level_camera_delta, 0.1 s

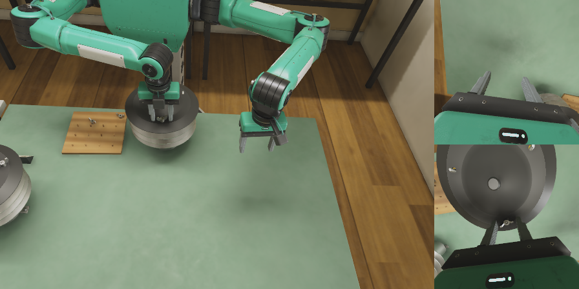R -113 740 680, 1 100 1, 100 -1 6, 42. L 162 702 547, 1 100 0, -99 1 -11, 70. Camera 945, 6 79 62, 100 -8 0

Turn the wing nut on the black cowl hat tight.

R500500500499441500500 L500500500
